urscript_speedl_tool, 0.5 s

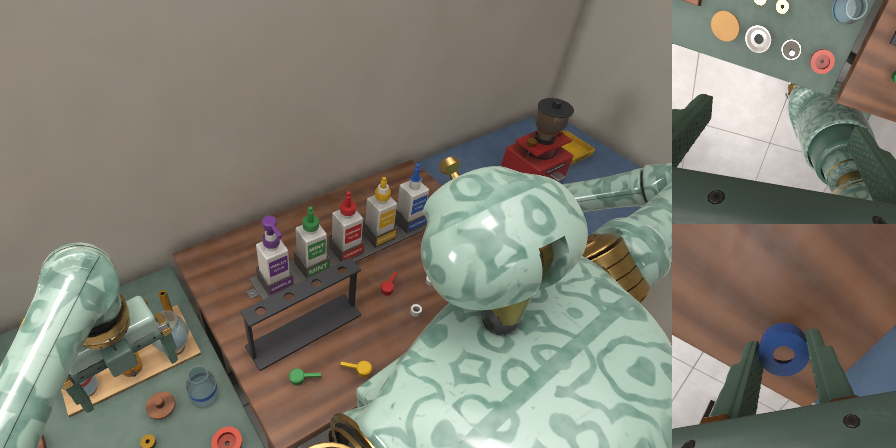R 441 941 802, 0 100 0, 16 0 99, 35. L -273 664 361, 0 100 0, 79 0 61, 110. Base. Camera 993, 1 71 71, 100 -2 0

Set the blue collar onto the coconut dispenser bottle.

speedl(in_tool([0.185, 0.060, -0.157, 0.00, 0.00, -1.76]), a=5) # right
rq_move(184) # right
speedl(in_tool([0.000, 0.000, 0.000, 0.00, 0.00, 0.00]), a=5) # left
rq_move(0) # left
set_base([0.000, 0.000, 0.000])
